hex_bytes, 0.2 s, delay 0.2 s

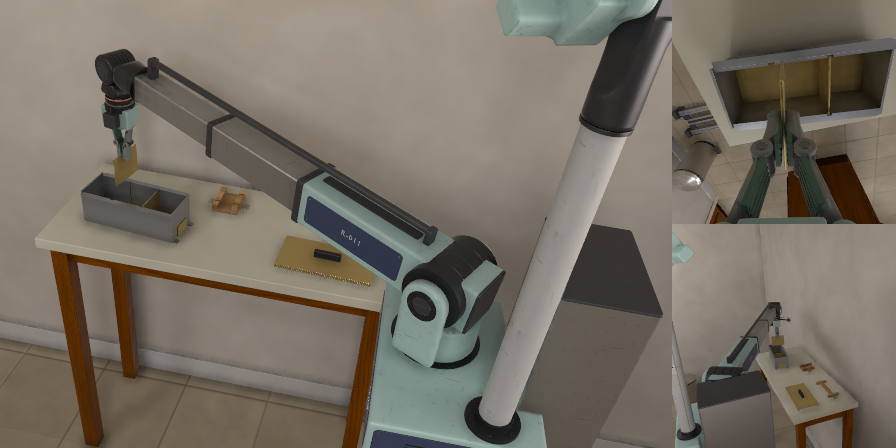R -433 859 1428, 1 100 0, 94 0 -35, 2. Base. Camera 1050, 6 58 81, 99 -11 0

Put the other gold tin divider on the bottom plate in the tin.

7FA806854800800800FFF800800800
